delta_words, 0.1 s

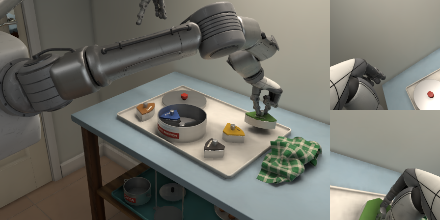R 336 586 1088, 0 100 0, 96 1 29, 4, tips 16 35 134, 17 62 136, 7 48 73, -11 44 64. L -45 326 1296, 0 100 0, -63 0 -78, 104, tips 9 10 133, 25 -112 135, 6 -113 135, -11 -113 131. Base. Camera 669, 0 47 88, 100 -1 0

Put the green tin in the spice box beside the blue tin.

R left 30 up 34 near 2 cw 3 close 4t501511497i502489496m500500497r500501497 L left 1 B500500500
